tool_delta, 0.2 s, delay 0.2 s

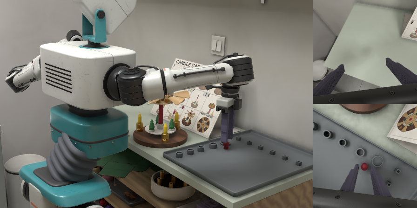R 282 566 1512, 0 100 0, 56 0 83, 36. L -286 459 1931, 24 87 44, 88 0 -48, 128. Base. Camera 618, 1 28 96, 100 -2 0

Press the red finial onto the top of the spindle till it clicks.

R500500524 L500500500 B500500500
